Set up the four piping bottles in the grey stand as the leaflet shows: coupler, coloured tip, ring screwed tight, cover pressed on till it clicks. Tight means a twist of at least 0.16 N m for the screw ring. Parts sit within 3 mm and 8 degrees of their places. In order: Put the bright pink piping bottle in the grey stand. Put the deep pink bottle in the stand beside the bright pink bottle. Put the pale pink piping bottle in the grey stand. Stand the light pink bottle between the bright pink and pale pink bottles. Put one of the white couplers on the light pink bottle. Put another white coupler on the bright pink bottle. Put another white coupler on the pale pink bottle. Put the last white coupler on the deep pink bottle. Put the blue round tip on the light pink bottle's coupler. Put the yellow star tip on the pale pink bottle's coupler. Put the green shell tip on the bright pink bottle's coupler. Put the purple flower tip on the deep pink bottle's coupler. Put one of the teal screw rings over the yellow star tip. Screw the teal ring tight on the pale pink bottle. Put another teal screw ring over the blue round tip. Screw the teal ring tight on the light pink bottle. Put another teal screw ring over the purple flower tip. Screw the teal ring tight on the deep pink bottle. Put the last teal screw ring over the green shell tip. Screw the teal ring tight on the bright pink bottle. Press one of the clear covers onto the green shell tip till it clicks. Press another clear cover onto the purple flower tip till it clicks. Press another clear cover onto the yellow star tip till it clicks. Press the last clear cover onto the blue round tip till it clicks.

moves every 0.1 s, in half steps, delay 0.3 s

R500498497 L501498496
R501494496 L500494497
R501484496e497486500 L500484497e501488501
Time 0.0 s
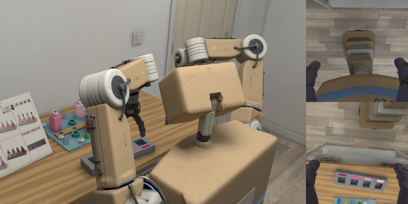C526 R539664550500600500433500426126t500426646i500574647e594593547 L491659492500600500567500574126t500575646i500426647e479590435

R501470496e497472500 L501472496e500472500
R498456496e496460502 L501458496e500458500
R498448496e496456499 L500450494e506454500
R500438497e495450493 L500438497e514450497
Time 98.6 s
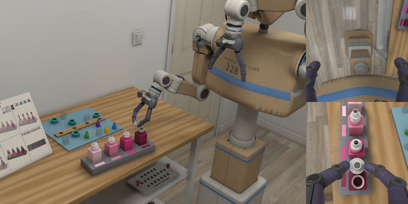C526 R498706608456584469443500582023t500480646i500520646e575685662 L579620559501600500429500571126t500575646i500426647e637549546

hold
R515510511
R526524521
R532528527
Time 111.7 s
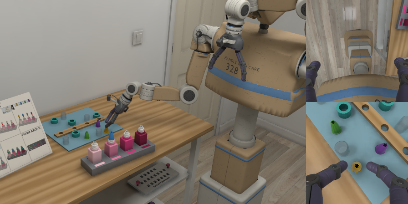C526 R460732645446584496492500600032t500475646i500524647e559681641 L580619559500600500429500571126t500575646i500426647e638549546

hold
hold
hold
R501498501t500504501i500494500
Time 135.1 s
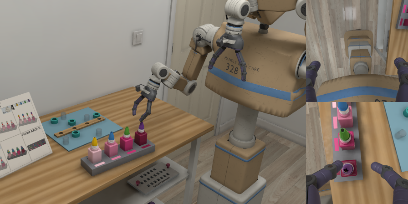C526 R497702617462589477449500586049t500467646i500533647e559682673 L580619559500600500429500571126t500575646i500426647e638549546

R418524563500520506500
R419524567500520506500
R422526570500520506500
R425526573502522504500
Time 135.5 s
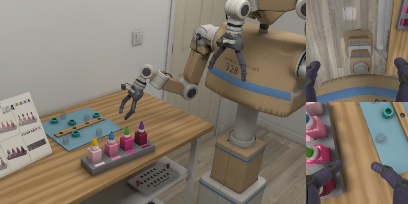C526 R480707629458589481460501592049t500467646i500533647e560684662 L580619559500600500429500571126t500575646i500426647e638549546

R428524575502522504500
R431524578503522506500
R434526578503520506500
R437526581503522506500
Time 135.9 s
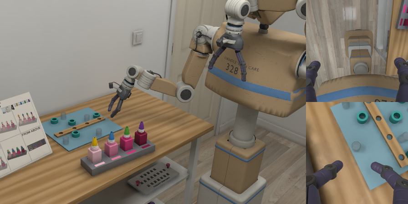C526 R463713644454587486473501596049t500467646i500533647e554682648 L580619559500600500429500571126t500575646i500426647e638549546

R439528582500522506500
R444528582500524506500
R446526580502524507500
R451524577503522506500
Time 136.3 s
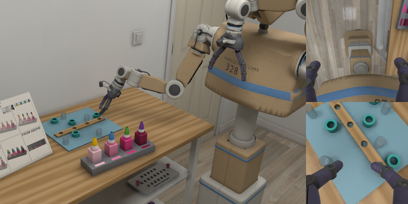C526 R449719660450586493488501599049t500467646i500533647e542676642 L580619559500600500429500571126t500575646i500426647e638549546

R458520567502518504500
R468514550502516504500
R480508533502512504500
R492502517
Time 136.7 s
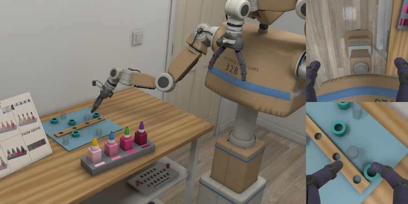C526 R438726676447585501503500600049t500467646i500533647e531670646 L580619559500600500429500571126t500575646i500426647e638549546

hold
hold
hold
hold
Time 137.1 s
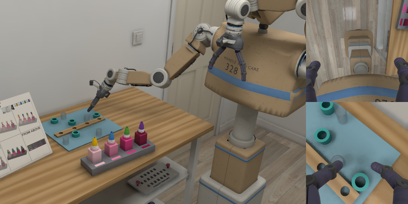C526 R434728682446584505509500600049t500467646i500533647e525667650 L580619559500600500429500571126t500575646i500426647e638549545

B505500500
B514500500
B524500500
B532500500
B538500500
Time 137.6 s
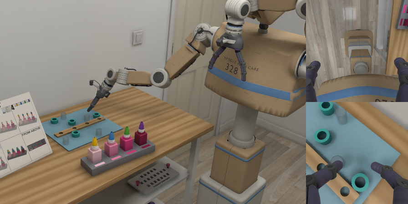C526 R433728682446584505509500600049t500467646i500533647e525667650 L579619559500600500429500571126t500575646i500426647e638549545

R501496499 B540500500
B539500500
B536500500
B530500501
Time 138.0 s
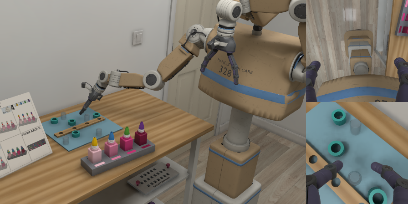C526 R423728672446584505509500600049t500467646i500533647e516667641 L569619548500600500429500571126t500575646i500426647e629549537

B520500501
B510500500
hold
hold
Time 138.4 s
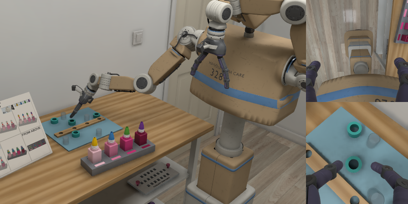C526 R413728662446584505509500600049t500467646i500533647e506667631 L559619539500600500429500571126t500575646i500426647e619549526

hold
hold
hold
hold
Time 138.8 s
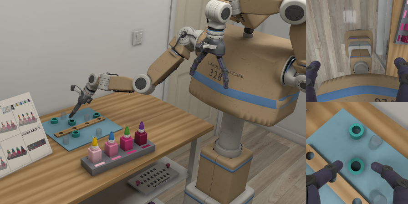C526 R413728662446584505509500600049t500467646i500533647e505667629 L559619539500600500429500571126t500575646i500426647e617549524

hold
hold
R503512500
R503528500
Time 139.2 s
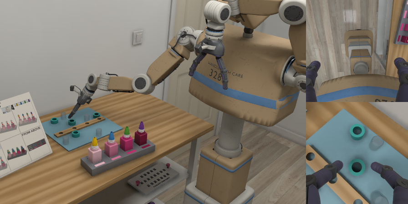C526 R412728661446584505509500600049t500467646i500533647e504667629 L558619538501600500429500571126t500575646i500426647e617549525

R503540500
R506544500
R506538500
R504524501
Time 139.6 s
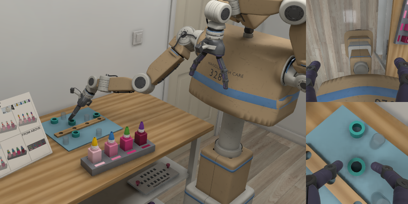C526 R412732661446584505509500600049t500467646i500533647e504667630 L559619538500600500429500571126t500575646i500426647e617549525

R504510498
R504500498
hold
hold
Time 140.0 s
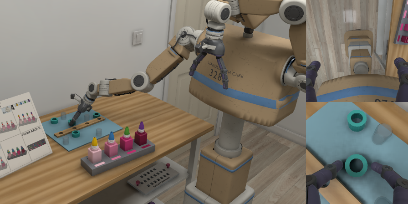C526 R413740661446584505509500600049t500467646i500533647e503666633 L559619538500600500429500571126t500575646i500426647e617549525

Rt500505500i500495500
R503494500
Rt500505500i500495500
Rt500505500i500495500
Rt500505500i500495500
Rt500505500i500495500
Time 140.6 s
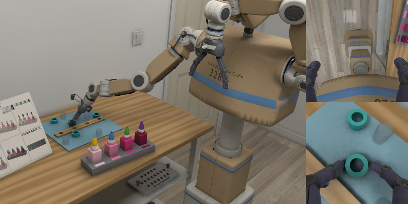C526 R413740661446584505509500600042t500471646i500530647e503666633 L559619538500600500429500571126t500575646i500426647e617549525

Rt500502499i500497499
Rt500505498i500492497
Rt500508497i500487496
Rt500509497i500487496
R503494500
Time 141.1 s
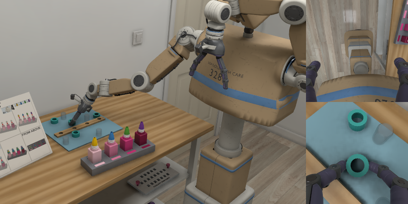C526 R413740661446584505509500600035t500475646i500526647e503666633 L559619538500600500429500571126t500575646i500426647e617549525

R504490498
R508482491500498500500i500487497
R516470479500496500500
R529460456500490500500
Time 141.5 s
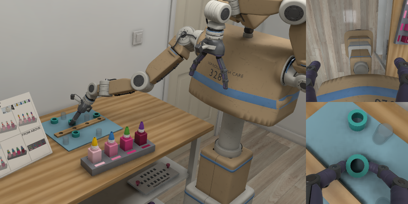C526 R412740661446584505509500600033t500476646i500525646e503666633 L559619538500600500429500571126t500575646i500426647e617549525

R546456431500484500500
R557456414500478500500
R560458408500478500500
R559456405500476500500
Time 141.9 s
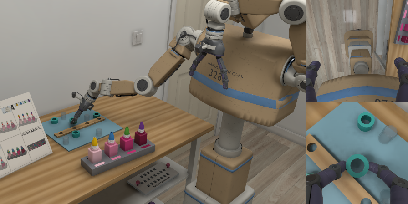C526 R416734655446584502504500600033t500476646i500525646e507669627 L559619538500600500429500571126t500575646i500426647e617549525

R558458407500478500500
R559458405500476500500
R558458407499476499500
R558458407499478499500
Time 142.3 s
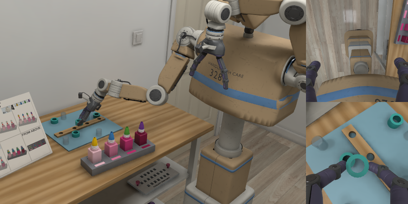C526 R428725636445584494489500599033t500476646i500525646e520674616 L559619538500600500429500571126t500575646i500426647e617549525

R561458404500478500500
R561458407500476500500
R559458405499476499500
R558458407499476499500
